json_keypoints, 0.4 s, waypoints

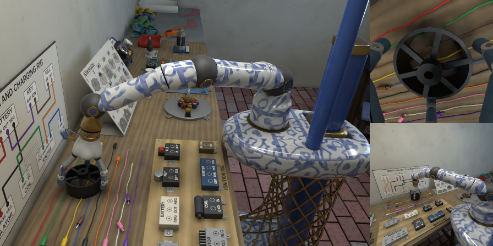R 694 258 43, 19 7 -98, -79 -58 -20, 130, tips 0 -73 147, 63 36 146, -63 36 146. Base. Camera 414 1062 743, -3 -86 -52, -100 0 5
{"arm": {"points": [670.6, 248.8, 160.8, 753.1, 301.5, 58.5, 634.7, 214.0, 28.3], "thumb": [0.0, -73.1, 146.6], "index": [63.4, 36.5, 146.3], "middle": [-63.5, 36.4, 146.4]}, "base": [0.0, 0.0, 0.000]}

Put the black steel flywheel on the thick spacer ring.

{"arm": {"points": [670.8, 248.8, 156.8, 752.8, 301.0, 54.4, 635.5, 214.5, 24.4], "thumb": [0.0, -71.5, 146.6], "index": [61.9, 35.4, 146.3], "middle": [-61.9, 35.8, 146.5]}, "base": [0.0, 0.1, 0.000]}
